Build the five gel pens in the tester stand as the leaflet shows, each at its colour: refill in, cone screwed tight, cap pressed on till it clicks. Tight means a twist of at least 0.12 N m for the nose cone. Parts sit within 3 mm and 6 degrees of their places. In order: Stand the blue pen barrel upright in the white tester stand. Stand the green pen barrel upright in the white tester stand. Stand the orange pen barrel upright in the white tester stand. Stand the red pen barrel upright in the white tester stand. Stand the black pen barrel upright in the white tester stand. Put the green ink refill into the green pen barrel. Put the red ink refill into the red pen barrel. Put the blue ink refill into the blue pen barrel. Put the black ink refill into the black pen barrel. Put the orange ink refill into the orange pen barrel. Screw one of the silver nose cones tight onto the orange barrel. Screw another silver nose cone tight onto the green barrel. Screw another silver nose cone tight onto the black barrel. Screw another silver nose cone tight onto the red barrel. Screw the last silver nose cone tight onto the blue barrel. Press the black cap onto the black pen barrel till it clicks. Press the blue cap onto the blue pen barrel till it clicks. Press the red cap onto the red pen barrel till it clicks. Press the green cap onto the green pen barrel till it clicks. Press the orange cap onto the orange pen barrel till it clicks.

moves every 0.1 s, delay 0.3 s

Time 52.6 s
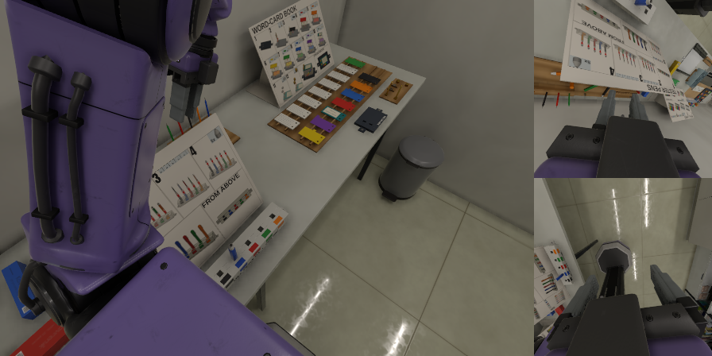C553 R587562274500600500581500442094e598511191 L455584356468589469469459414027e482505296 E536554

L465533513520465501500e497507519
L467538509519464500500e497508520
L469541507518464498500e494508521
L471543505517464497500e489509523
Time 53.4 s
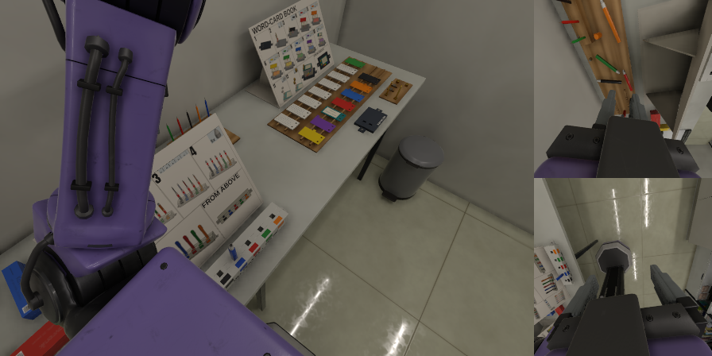C553 R587563274500600500581500442094e598511191 L429605367483598492554503416027e477509310 E536554

L478556497513464491500
L480555496511466491500
L482553495509469491500
L486547496507475492500
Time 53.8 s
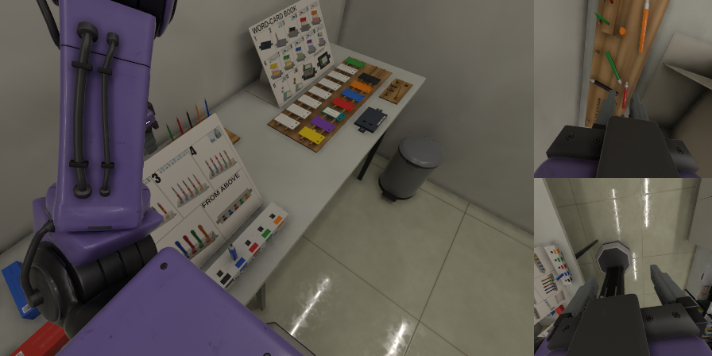C553 R587562274500600500581500442094e598511191 L420623368492600505587510451027e468513319 E536554

L491541497505483494500
L495529499503490497500
L499516499
hold
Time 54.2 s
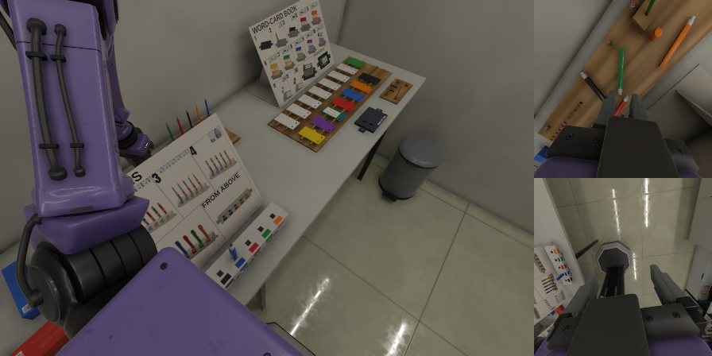C553 R587562274500600500581500442094e598511191 L413642366499599515599503489027e449518326 E536554

hold
hold
hold
L499509502500499499500e495507505
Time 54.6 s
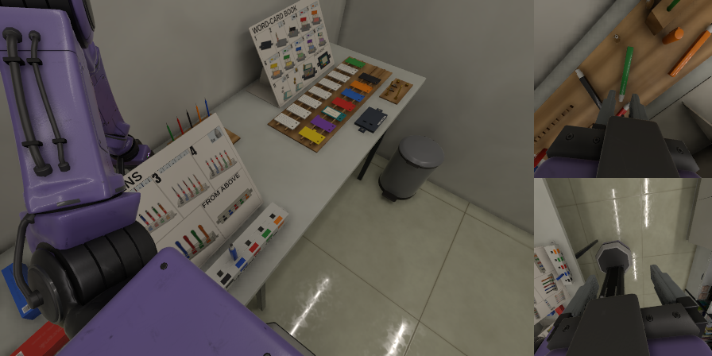C553 R587562274500600500581500442094e598511190 L412650366500598517600500498027e441522328 E536554

L499519503e490513509
L499526504e485518511
L499525505501499500500e485518509
L499520504e488515506
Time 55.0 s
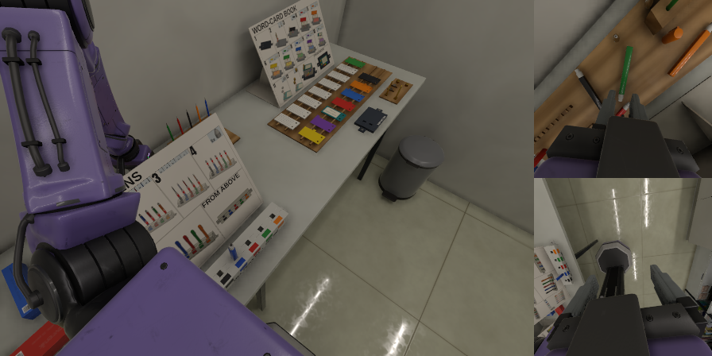C553 R587562274500600500581500442094e598511191 L412650366500598517600500498027e440522329 E536554

L500513502e492510504
Le496505502
L501502500
hold
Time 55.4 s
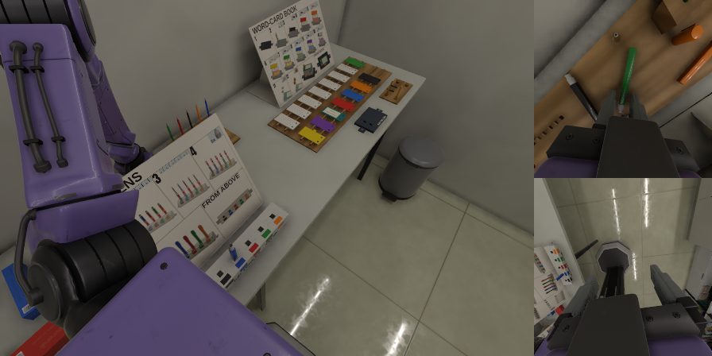C553 R587563274500600500581500442094e598511190 L412659368501598518600499500027e435529332 E536554

hold
hold
L500500500500500500472
hold
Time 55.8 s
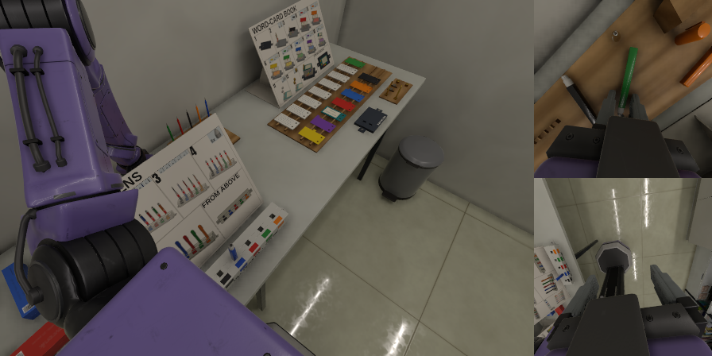C553 R587563274500600500581500442094e598511191 L412661368500598518600500500027e434530333 E536554

hold
hold
L500497500
L501484500
L503468502
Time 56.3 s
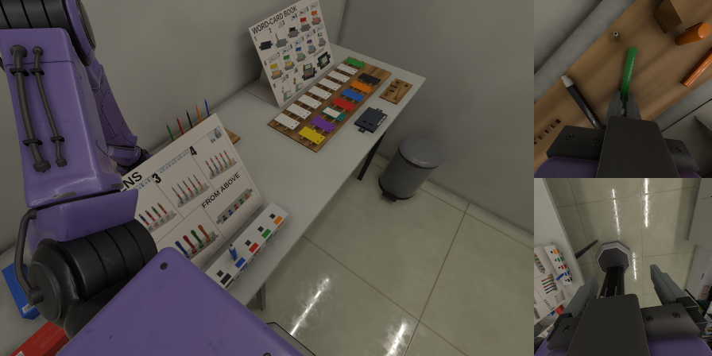C553 R587563274500600500581500442094e598511191 L412661368500598518600500500011e434530333 E536554

L510451506
L517440509
L524433512
L527430512
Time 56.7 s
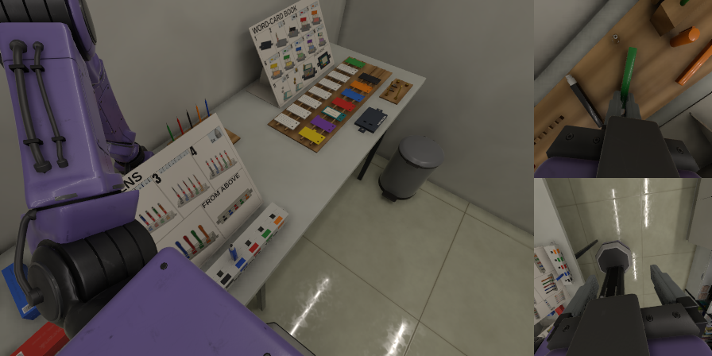C553 R587562274500600500581500442094e598511190 L412656368500598518600500500011e438526331 E536554

L529430511e555476467
L531430510e551480464
L535431508e545484462
L538432506499501500500e539487461
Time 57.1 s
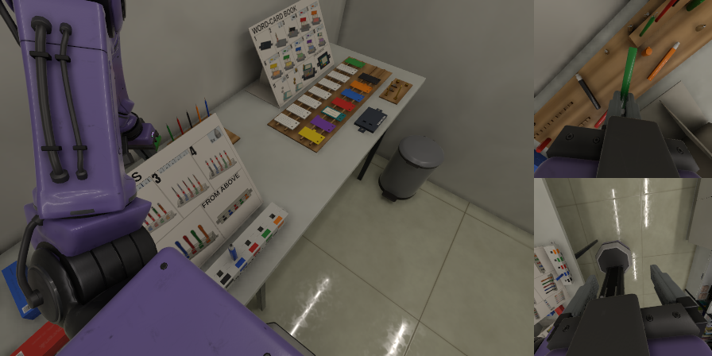C553 R587563274500600500581500442094e597511191 L419633372500598519600500500011e456514323 E536554

L541435503496502502500e538493462
L544437500493503505500e537498466
L547442495487506510500e537505472
L551446490482508513500e532507478
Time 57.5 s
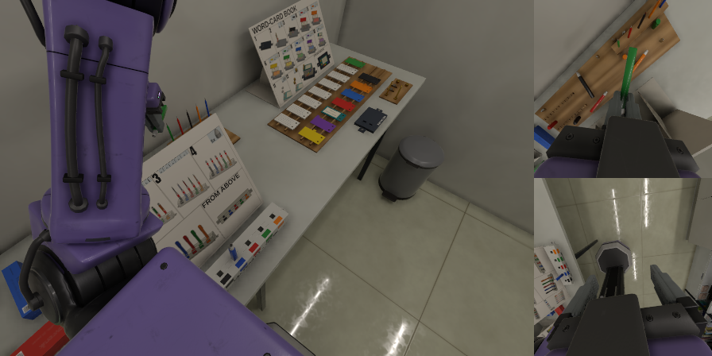C553 R587563274500600500581500442094e598511191 L431607375500598518600500500011e474508309 E536554

L556456482478510516500e518504482
L560466476475511516500e503497487
L562482468473512516500e493494495
L561497462471512516500e490496506
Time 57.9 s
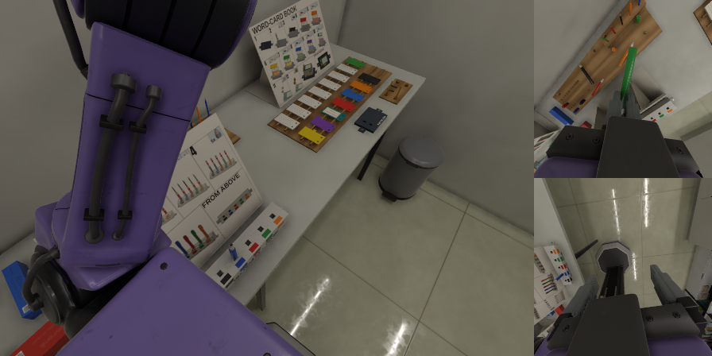C553 R587562274500600500581500442094e598511191 L448585374490599506599510493011e488508298 E536554

L556516457469511516500e493502518
L549530456467511515500e498510529
L541542456466510513500e509520535
L534550457466509511500e514529540
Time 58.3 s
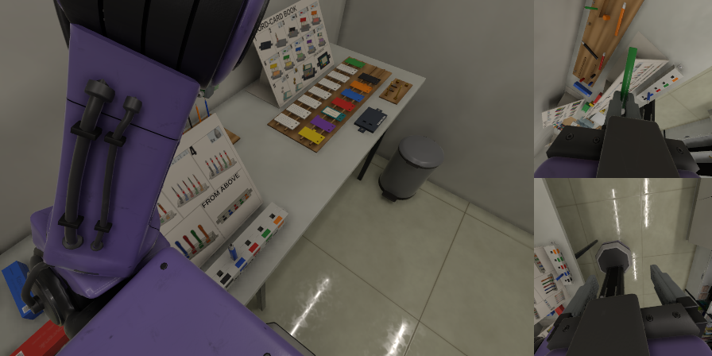C553 R587562274500600500581500442094e598511191 L470577363469592477593525473011e488507294 E536554

L528556458466507510500e516538543
L522559459467505509500e519547542
L517560461468504508500e522554538
L514559464471503507500
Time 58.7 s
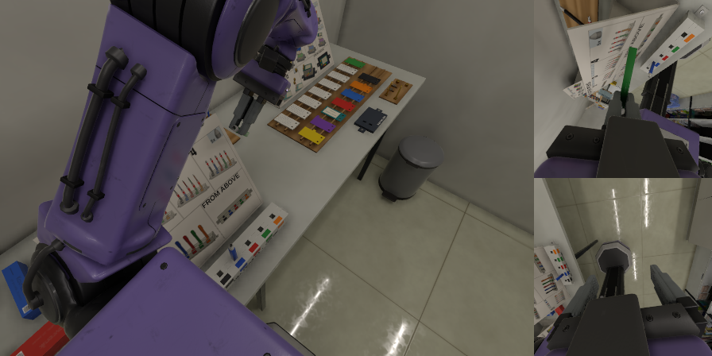C553 R587563274500600500581500442094e598511191 L486591348449569449583525451011e490513305 E536554

L510555468475502506500
L507550473479501504500
L504542480485500503500
L503534486490499502500
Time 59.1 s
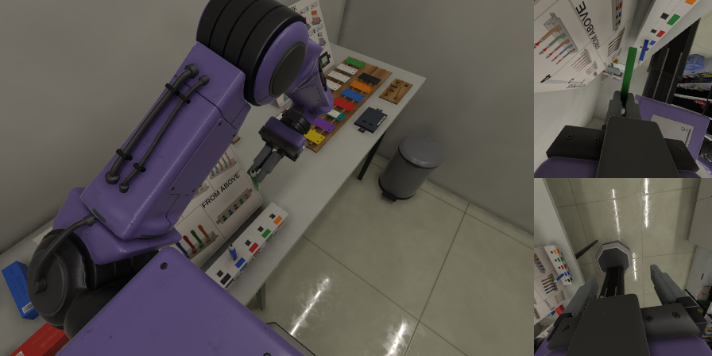C553 R587563274500600500581500442094e598511191 L493612333439538430578511438011e498532319 E536554

L501521492
hold
hold
L500500500
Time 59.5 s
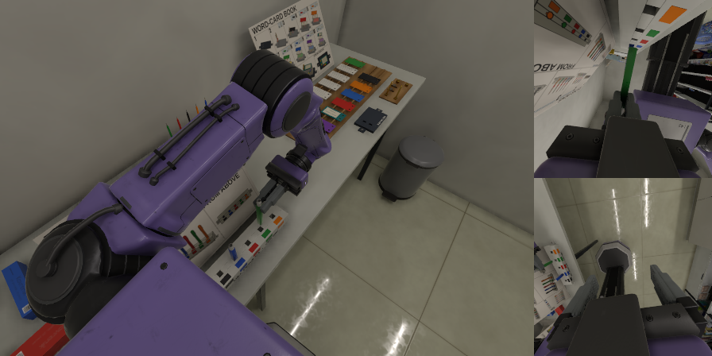C553 R587563274500600500581500442094e598511191 L496628325437519424577501436011e502550326 E536554

hold
hold
L500502501
L501504501500501500500
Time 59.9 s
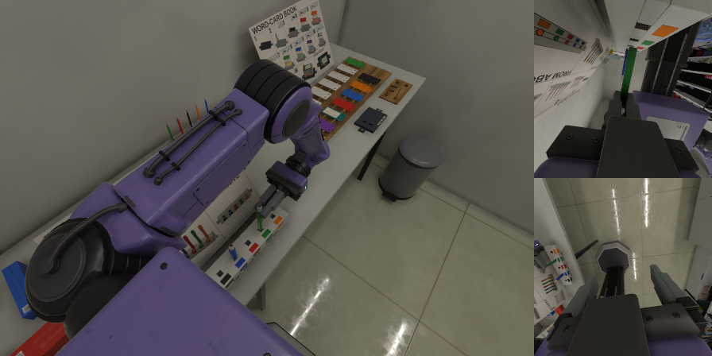C553 R587563274500600500581500442094e598511191 L496631325438518424577500437011e502552327 E536554

L501505501
L501506500
L500506500
L500506500
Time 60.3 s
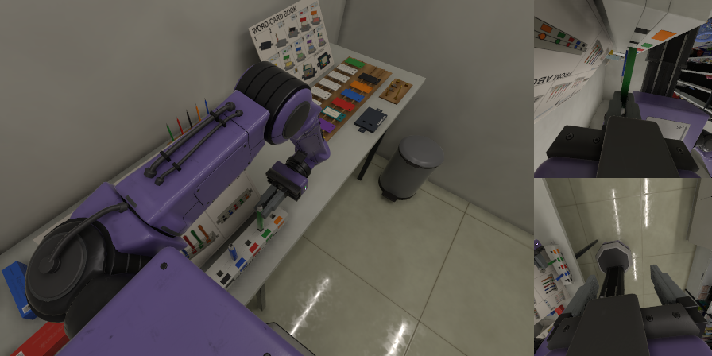C553 R587563274500600500581500442094e598511191 L496632325437518424577500436011e502553327 E536554

L500506500
L500506500
L500506500
L500506500
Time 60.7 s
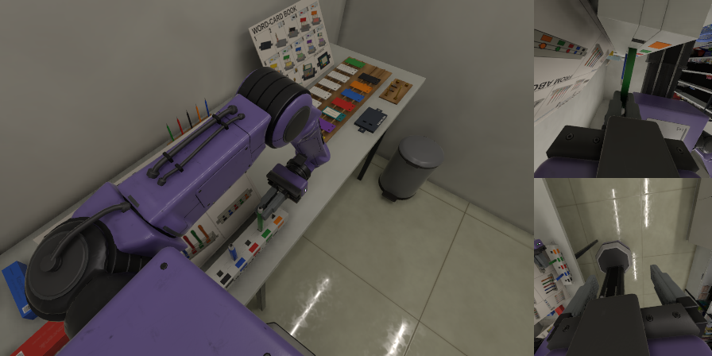C553 R587563274500600500581500442094e598511191 L496634325437517424577500436011e502555327 E536554

L501507501
L501507501
L501506501
L500506500
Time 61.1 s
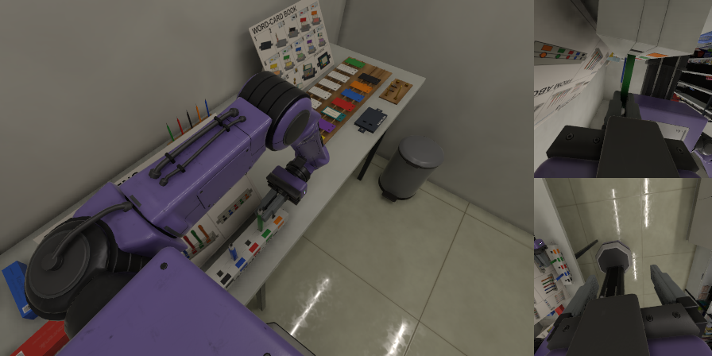C553 R587563274500600500581500442094e598511191 L496636325437518424577500436011e503557327 E536554

L500506500
L501506500
L501506501
L501506501
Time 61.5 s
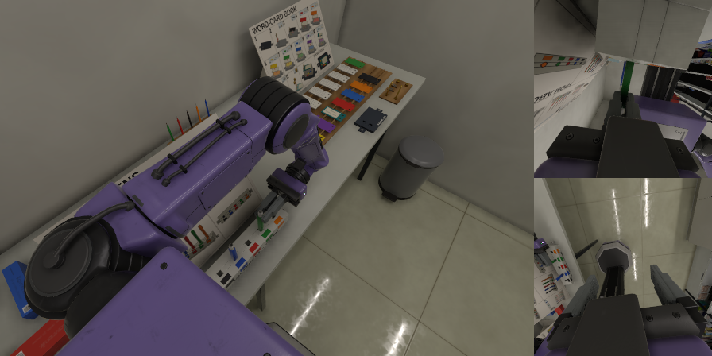C553 R587563274500600500581500442094e598511191 L496638325437518424577500436011e503559328 E536554

hold
hold
L501501500
hold
